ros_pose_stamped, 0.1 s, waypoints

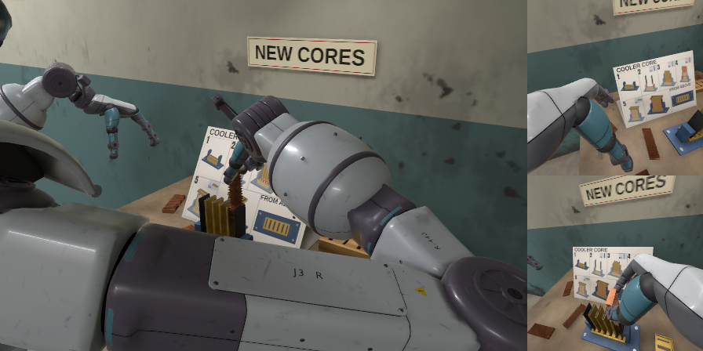R 642 -54 265, 1 62 -78, 100 0 1, 20, tips 21 30 153, 23 86 155, 9 55 82. L 663 334 254, 0 -42 -91, -100 0 0, 119, tips 21 14 152, 30 -130 154, 6 -130 154. Base. Camera -35 -603 612, 76 53 -38, 57 -82 -1
right_pose: {position: {x: 0.6419, y: -0.0541, z: 0.2652}, orientation: {x: -0.664, y: -0.671, z: -0.238, w: 0.229}}
right_gripper: {position: 0.0198}
right_thumb: {thumb_x: 0.0208, thumb_y: 0.0302, thumb_z: 0.1535}
right_index: {index_x: 0.0226, index_y: 0.0862, index_z: 0.1546}
right_middle: {middle_x: 0.0090, middle_y: 0.0547, middle_z: 0.0819}
left_pose: {position: {x: 0.6632, y: 0.3338, z: 0.2543}, orientation: {x: 0.689, y: -0.693, z: 0.153, w: 0.151}}
left_gripper: {position: 0.1190}
left_thumb: {thumb_x: 0.0214, thumb_y: 0.0135, thumb_z: 0.1519}
left_index: {index_x: 0.0299, index_y: -0.1296, index_z: 0.1536}
left_middle: {middle_x: 0.0058, middle_y: -0.1301, middle_z: 0.1545}
base: {forward: 0.0000, left: 0.0000, turn_left: 0.000}

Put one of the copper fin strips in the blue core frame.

right_pose: {position: {x: 0.6427, y: -0.0523, z: 0.2619}, orientation: {x: -0.681, y: -0.691, z: -0.178, w: 0.164}}
right_gripper: {position: 0.0051}
right_thumb: {thumb_x: 0.0218, thumb_y: 0.0392, thumb_z: 0.1515}
right_index: {index_x: 0.0236, index_y: 0.0772, index_z: 0.1526}
right_middle: {middle_x: 0.0090, middle_y: 0.0548, middle_z: 0.0810}
left_pose: {position: {x: 0.6635, y: 0.3339, z: 0.2541}, orientation: {x: 0.689, y: -0.692, z: 0.153, w: 0.151}}
left_thumb: {thumb_x: 0.0213, thumb_y: 0.0135, thumb_z: 0.1519}
left_index: {index_x: 0.0299, index_y: -0.1295, index_z: 0.1536}
base: {forward: -0.0007, left: 0.0004, turn_left: 0.000}
